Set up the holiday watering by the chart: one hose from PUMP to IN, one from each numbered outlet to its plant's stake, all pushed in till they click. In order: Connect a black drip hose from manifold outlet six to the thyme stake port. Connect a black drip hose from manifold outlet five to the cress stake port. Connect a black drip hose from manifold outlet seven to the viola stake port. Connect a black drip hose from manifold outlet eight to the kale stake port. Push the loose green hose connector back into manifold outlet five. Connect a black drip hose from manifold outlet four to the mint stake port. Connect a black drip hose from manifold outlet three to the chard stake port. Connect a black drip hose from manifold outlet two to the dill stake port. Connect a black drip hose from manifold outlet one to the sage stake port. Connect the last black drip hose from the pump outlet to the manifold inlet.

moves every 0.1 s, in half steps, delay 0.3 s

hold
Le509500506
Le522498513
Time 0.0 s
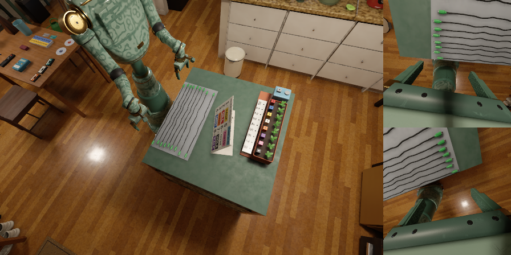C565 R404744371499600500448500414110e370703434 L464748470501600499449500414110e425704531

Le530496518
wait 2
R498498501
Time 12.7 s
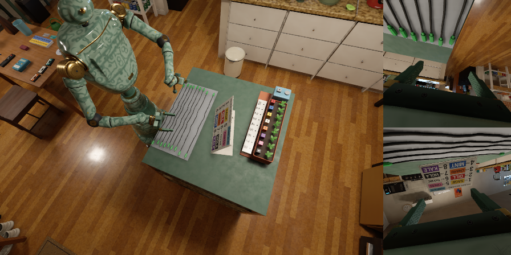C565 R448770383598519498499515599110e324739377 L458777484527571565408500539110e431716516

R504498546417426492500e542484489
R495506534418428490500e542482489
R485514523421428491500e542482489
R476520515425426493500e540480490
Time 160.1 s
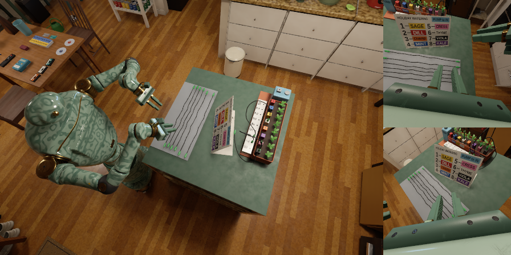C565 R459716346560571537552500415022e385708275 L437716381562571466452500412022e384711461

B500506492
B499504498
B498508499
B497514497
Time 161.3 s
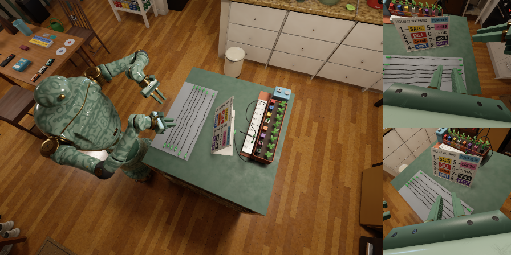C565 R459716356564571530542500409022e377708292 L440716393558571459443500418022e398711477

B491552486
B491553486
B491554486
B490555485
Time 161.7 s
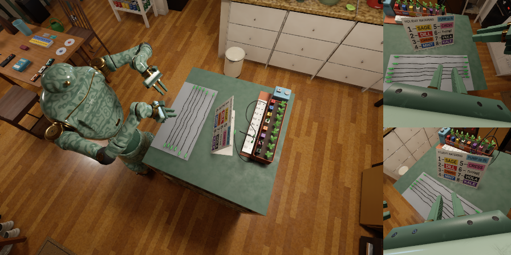C565 R459716371565571528539500408022e375708309 L442716408556571457440500420022e403711493

B490554485
B491552486
B491550487
B491548488
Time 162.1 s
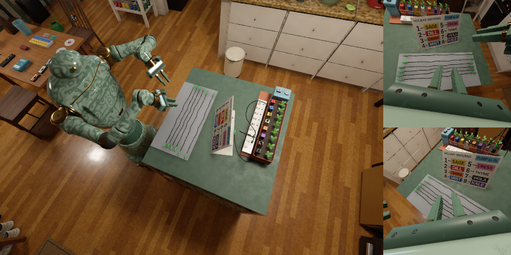C565 R460716388566571525535500406022e373708330 L444716426554571455437500423022e409711512

B492545488
B493541489
B494536490
B494532492
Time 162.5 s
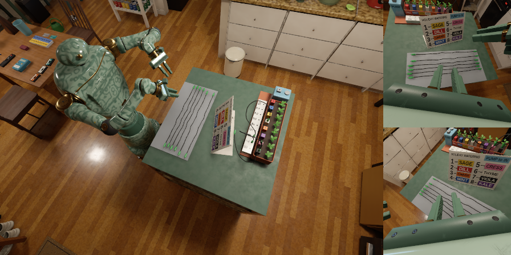C565 R461716401567571522532500405022e372708349 L447716440553571453434500425022e415711530

B495527493
B496522494
B497516496
B498510497
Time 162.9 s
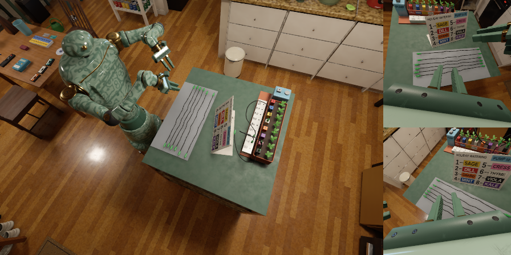C565 R462716414568571520529500404022e372708363 L450716453551571451432500427022e420711542

hold
hold
hold
B502501499
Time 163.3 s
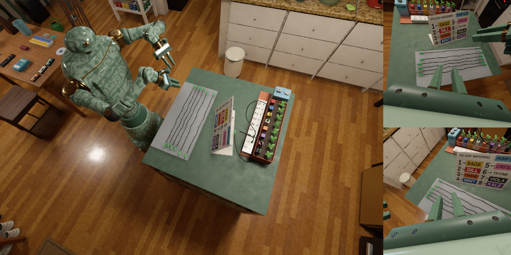C565 R463716418568571519528500404022e372708369 L451716457551571451431499428022e423711548

B506502498
B512504497
B516506495
B517507494
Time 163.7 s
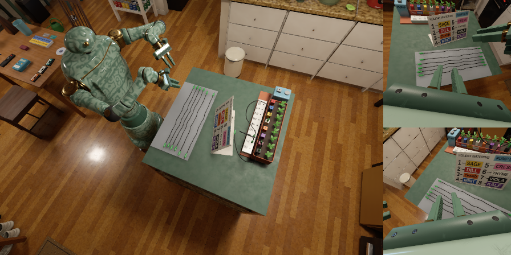C565 R463716418568571519527500404022e373708369 L451716457551571451431500428022e423711548

B515505495
B510503497
hold
hold
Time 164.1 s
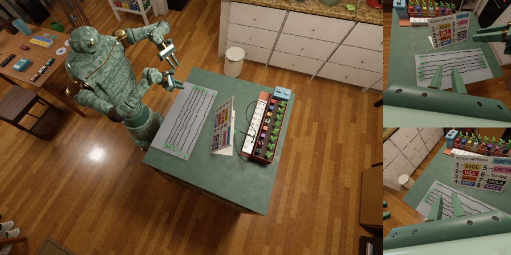C565 R470716415568571518526500403022e378708368 L458716455550571450430500429022e430711547

hold
hold
hold
hold
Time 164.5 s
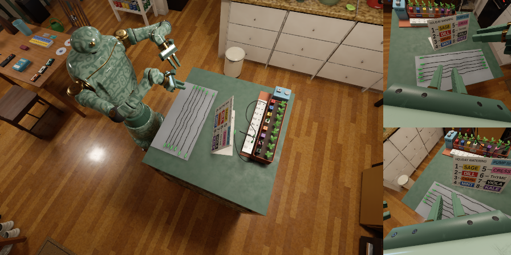C565 R471716415568571518526500403022e380708368 L459716454550571450429500429022e433711546

hold
R491508492496498505500 L501508504506504501500
R484522482491494512500 L503522508515508504500
R472540466483488520500 L507542512526516505500
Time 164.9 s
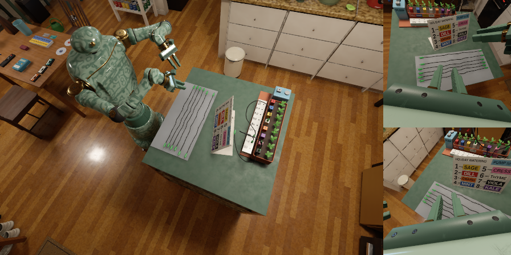C565 R471716415568571518526500403022e380708368 L460716454550571450429500429022e433711546

R463556453476484528500 L509554516536522506500
R456564443471482531500 L513564521543524508500
R453566440469480535500 L514566522546524508500
R452566438469480535500 L513568525546526508500
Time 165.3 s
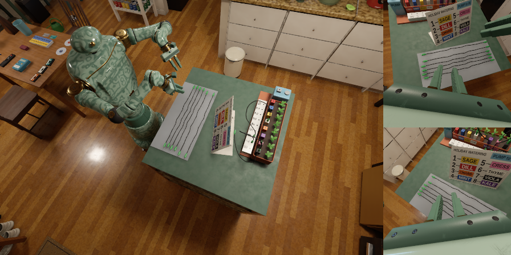C565 R467722409559579515532494405022e379708366 L461722456544578456424507436022e434711545

R451566439469480535500 L513566525546526508500
R449566438470480537500 L513564525546526508500
R450564435468480538500 L513564525548526507500
R451564437467478536500 L516564525548526507500
